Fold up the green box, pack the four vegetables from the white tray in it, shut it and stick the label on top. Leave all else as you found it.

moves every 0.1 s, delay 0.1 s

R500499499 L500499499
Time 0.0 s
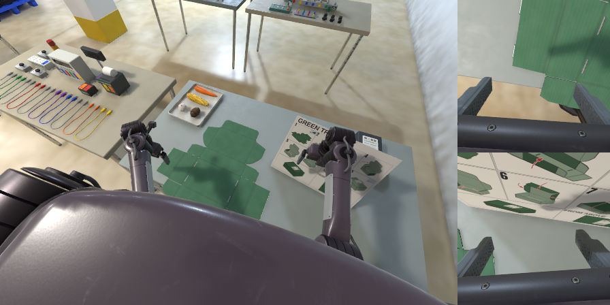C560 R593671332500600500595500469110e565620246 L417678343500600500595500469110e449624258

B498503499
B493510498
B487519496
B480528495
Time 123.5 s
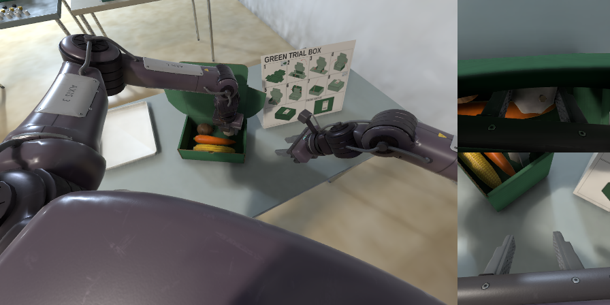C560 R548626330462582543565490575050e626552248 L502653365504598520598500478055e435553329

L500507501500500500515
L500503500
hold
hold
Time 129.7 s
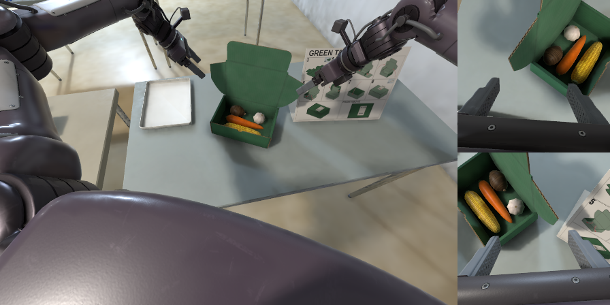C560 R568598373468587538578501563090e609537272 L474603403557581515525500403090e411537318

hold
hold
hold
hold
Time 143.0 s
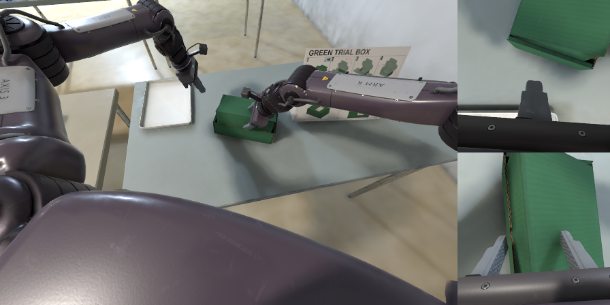C560 R520632366466586537523470592071e590542287 L475622394536593510503510400000e414542321

R497509486483500504500
R498511487487500503500
R498512488491500502500
R499510491495500501500
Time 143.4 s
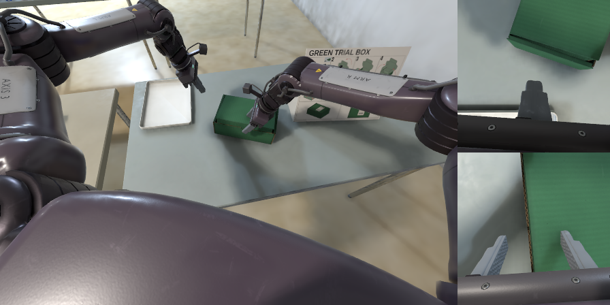C560 R519635362461591517525493597071e585545290 L475622394536593510503509400000e415542321

R500507495498500501500
R500505497
R501502497
R501495498
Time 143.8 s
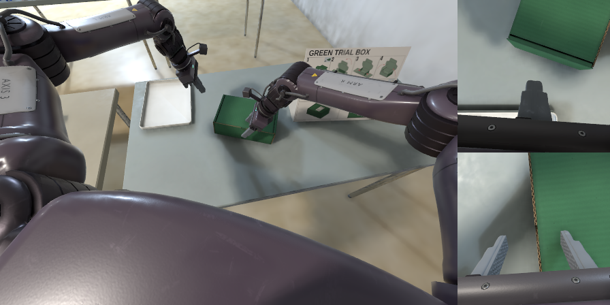C560 R518640359459591511525500597070e584547290 L475622394536593510503509400000e415542321

R502489500500500500460e496491501
R506481504502501499500e499487500
R515478509504501497500
R529480519508502495500
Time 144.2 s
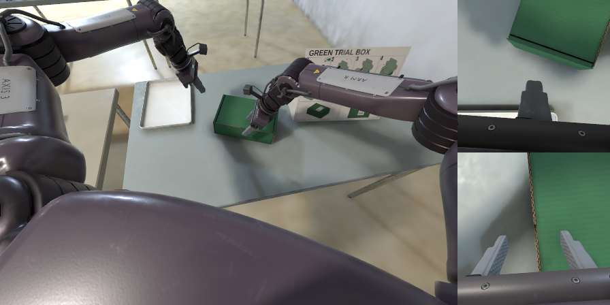C560 R519636360460591512525498597070e585544290 L475622394536593510503509400000e415542321

R538485526511503493500
R542486530512503492500
R538488527511503492500
R528491519508502494500
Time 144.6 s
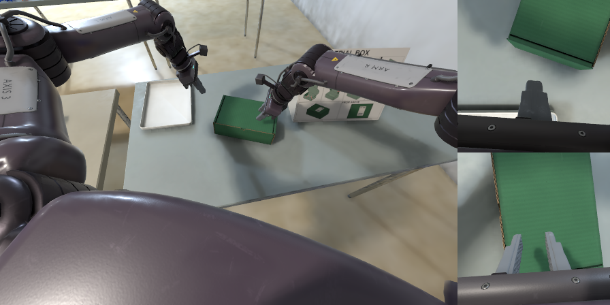C560 R534629371469592526527482594030e588540288 L475623394536593510503509400000e415542321

R516495510505501497500
R507497503
hold
hold
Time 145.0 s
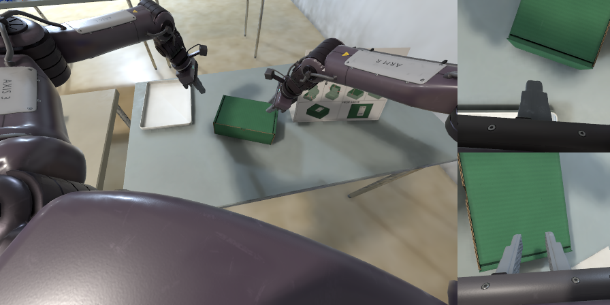C560 R542627377475591534528473592030e590538287 L475623394536593510503509400000e415542321

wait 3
R500498498
hold
R500499498
hold
hold
R509499496503500499500e504497497
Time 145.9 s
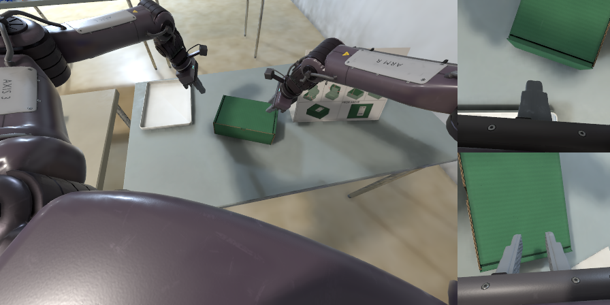C560 R542627377475591534528473592030e590538287 L475623394536593510503509400000e415542321

R519498494507499498500
R535497490513498498500
R548496487518497498500
R555496484521496497500
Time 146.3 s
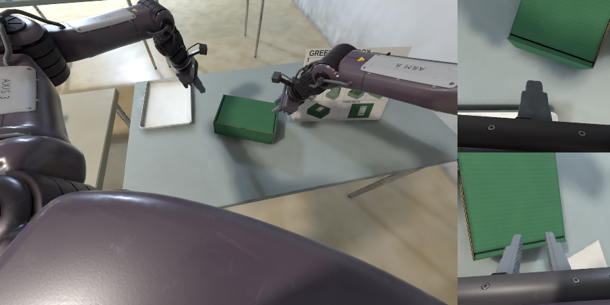C560 R551625375477587544526462589030e599536281 L475622394536593510503509400000e415542321

R555495484522496497500
R555495484522496497500e543523448
R556495484523496497500e537528445
R557494484523496497500e527524449
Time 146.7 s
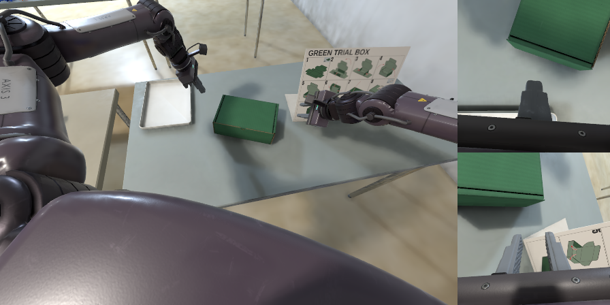C560 R571624370477572565520437576030e620541260 L475622394536593510503509400000e414542321

R556494483522497496500e519526452 Le506500503
R556494483523497496500
R556494483523496497500
R554494484522496497500
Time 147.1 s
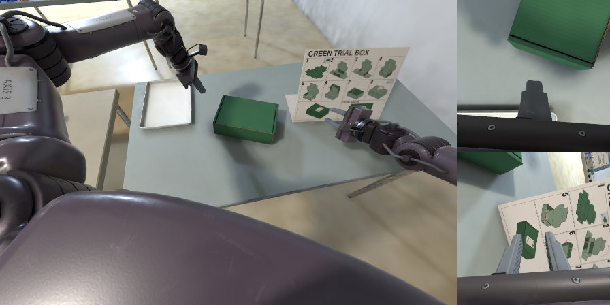C560 R599622362476544587512413547030e630552237 L474623394536593510503509400000e414543322

R550494485520496497500
R536495487515497497500
R521496491510498498500
R509497496
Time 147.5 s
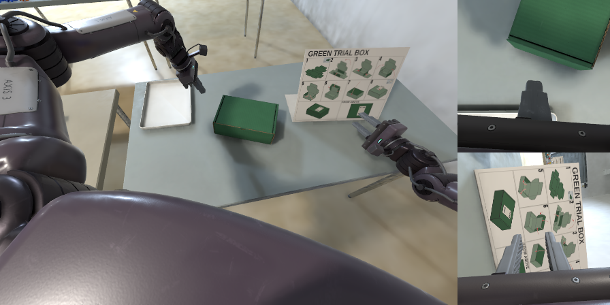C560 R619620356473521594506403523030e630559230 L474623394536593510503509400000e414543322

hold
hold
hold
hold
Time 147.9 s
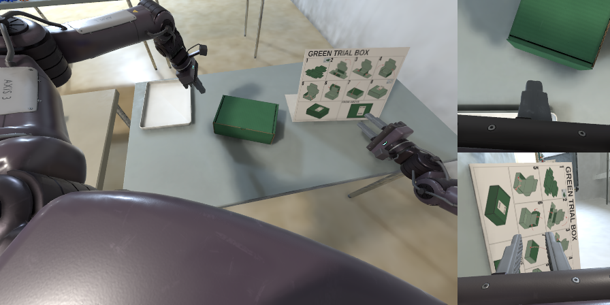C560 R623619355472515595505402517030e630560230 L474623394536593510503509400000e414543322

hold
R499499500501500500500
hold
R499499500
hold
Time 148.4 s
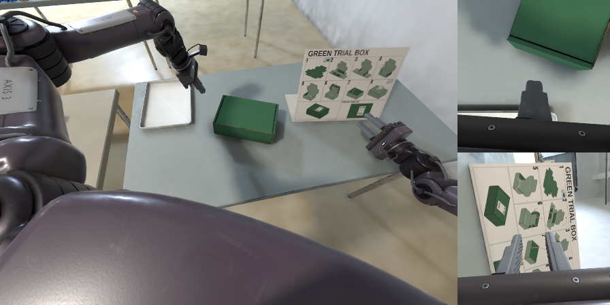C560 R623619355472514595505401516030e630560231 L474623394536593510503509400000e414543322

hold
hold
B501498501
B505491502
R500500499 B510481504
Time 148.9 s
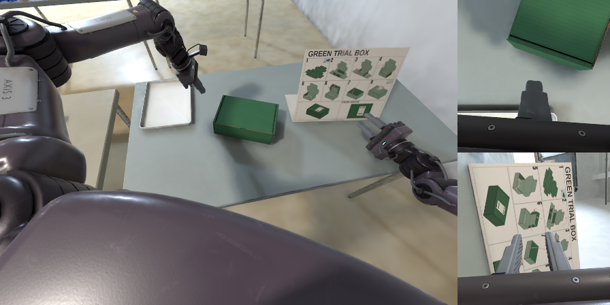C560 R623619356472514595505401516030e630560231 L475623394536593510503509401000e415543322

B515471505
B519462507
B523455508
B526450510
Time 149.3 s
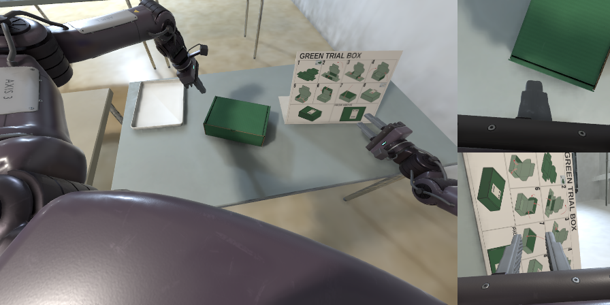C560 R623619356472515595505401516030e628561230 L475623395536593510503509400000e413543322

B528446511
B529443512
B529442511
B529444511
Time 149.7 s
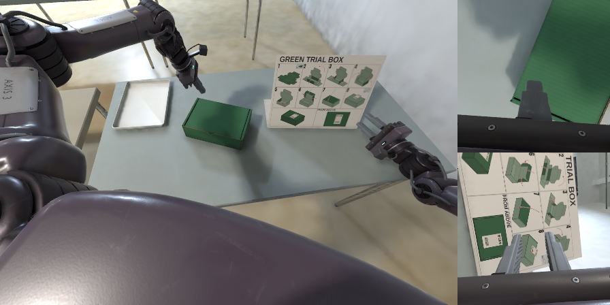C560 R623619356472514595505401516030e627560230 L475623395536593510503509400000e412543322

B528447511
B526451510
B522456508
B518463507
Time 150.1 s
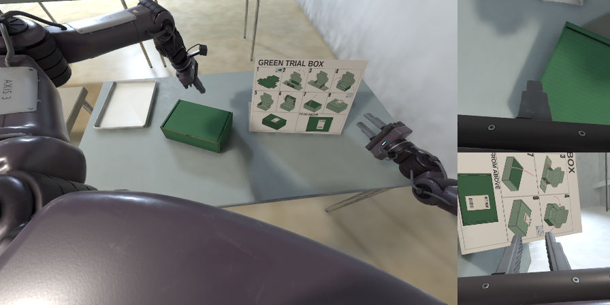C560 R622619355472514595505401516030e627560230 L474623394536593510503509400000e411543321

B514472506
B510482504
B504492502
B502495503
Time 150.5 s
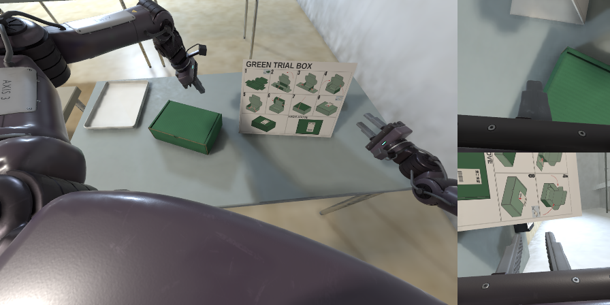C560 R622619355472514595505401516030e628560231 L473622394536593510503510401000e412543321

B504489509
B509479517
B514469524
B518460531
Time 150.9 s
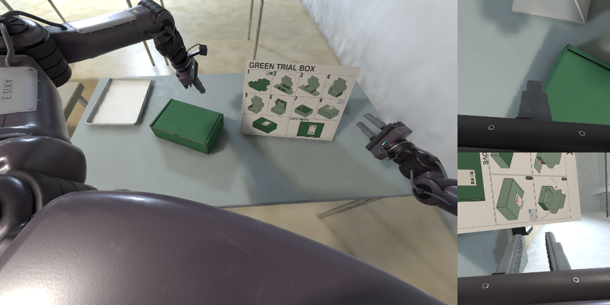C560 R623618356472514595504401516030e631560230 L475623395537592510503510401000e416543323

B522453537
B524448542
B526444546
B527442548
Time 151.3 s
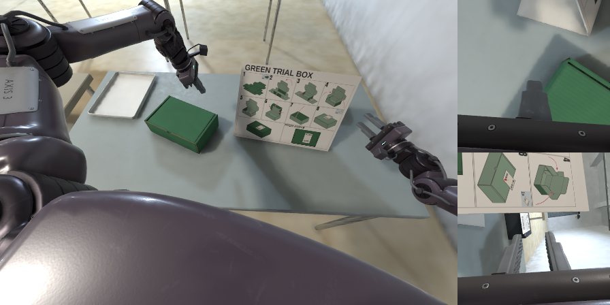C560 R623619356472514595505401516030e627560229 L475623395536593510503509400000e413543323

B528441548
B528442547
B527444546
B524449542
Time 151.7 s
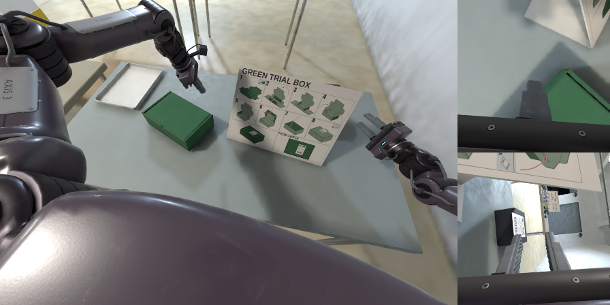C560 R623619356472514595505401516030e626560229 L474623395536593510503510401000e412543323

B521455537
B517462531
B513469525
B509478518
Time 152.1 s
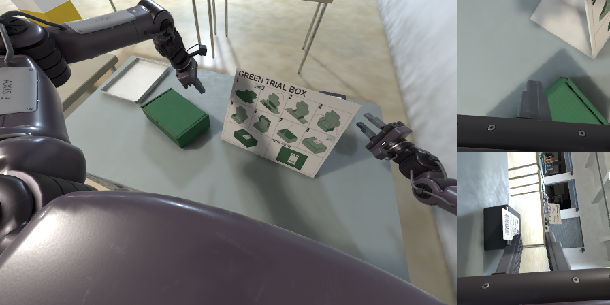C560 R622619355472514595505401516030e627560229 L474623394536593510503509400000e412543322

B505488510
hold
hold
hold
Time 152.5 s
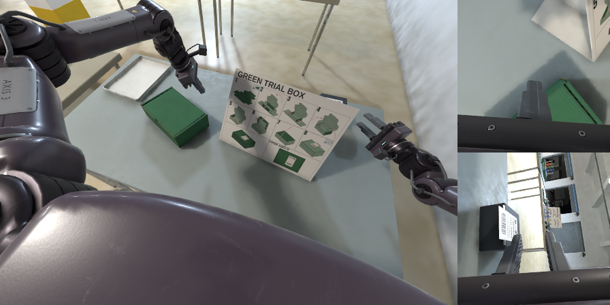C560 R622619355472514595505401516030e629560231 L474623394536593510503510401000e413543321

hold
hold
hold
hold
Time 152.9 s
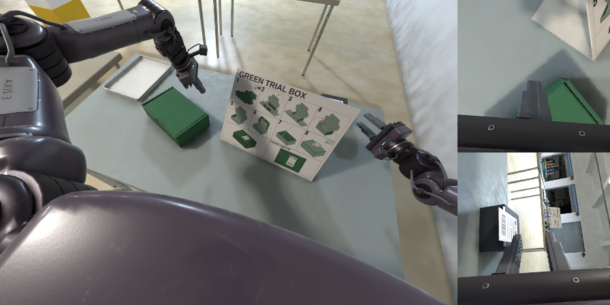C560 R623619356472514595505401516030e630560231 L475623394536593510503509400000e414543322

hold
hold
R499505500
R500514501
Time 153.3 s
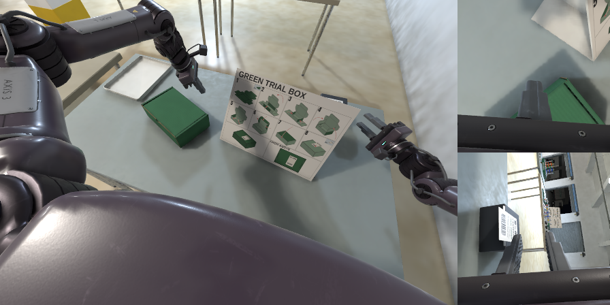C560 R623619356472514595505401516030e630560231 L474623394536593510503509400000e414543322

R500525504500501500500
R499533507500502500500
R497532511
R496526514
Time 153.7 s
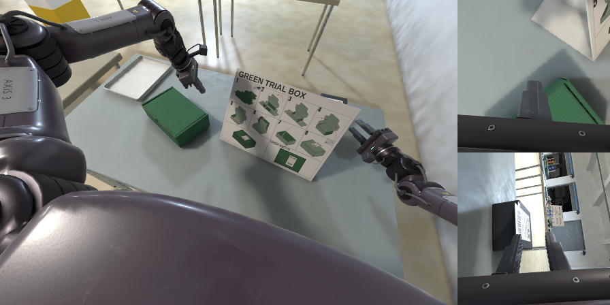C560 R623632358473515595505402517030e628567237 L474623394536593510503509400000e414543322

R496517512
R497509507
R498503502
L500499498
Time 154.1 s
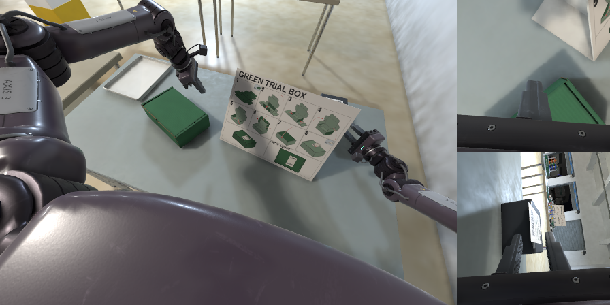C560 R621639363473514595505401516030e623575244 L474623394536593510503509400000e414543321

R500498499
hold
R500499499
hold
R499499502
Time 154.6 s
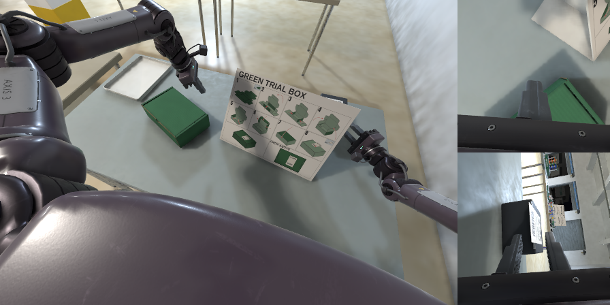C560 R621639363473514595505401516030e623575244 L475623394536593510503509400000e414543322

R498500507
R496502513
R494503521
R494503524500501500500
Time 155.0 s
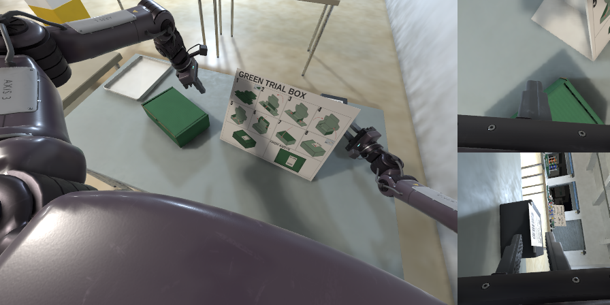C560 R620640368473514595505401516030e621577247 L475623394536593510503509400000e414543322

R494502523
R495502519
R495502516
R496501512
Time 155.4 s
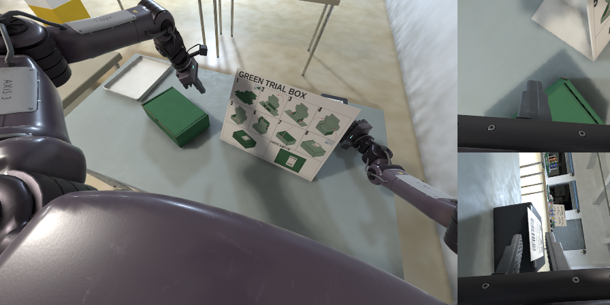C560 R618641377474514596505401516030e615582255 L475623394536593510503509400000e414543321

R497499508
R498499504
hold
hold
